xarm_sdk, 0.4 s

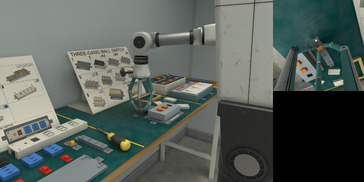R 485 -373 25, 0 0 -100, 50 -87 0, 20, tips 0 -11 199, 19 11 199, -14 9 199. Base. Camera -28 354 359, 57 -77 -27, -80 -59 1
arm.set_servo_cartesian([484.8, -373.2, 24.7, 179.8, 0.1, 29.8])
arm.set_gripper_position(96)
arm.move_thumb(0.0, -10.8, 198.8)
arm.move_index(19.1, 10.7, 199.0)
arm.move_middle(-13.8, 8.6, 199.4)
base.move(0.0, 0.0, 0.0)

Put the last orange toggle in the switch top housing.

arm.set_servo_cartesian([482.4, -375.1, 64.1, 179.8, 0.1, 29.9])
arm.set_gripper_position(25)
arm.move_thumb(0.0, -3.5, 196.3)
arm.move_index(9.9, 6.2, 196.2)
arm.move_middle(-3.1, 1.2, 195.3)
base.move(0.0, -0.1, 0.0)
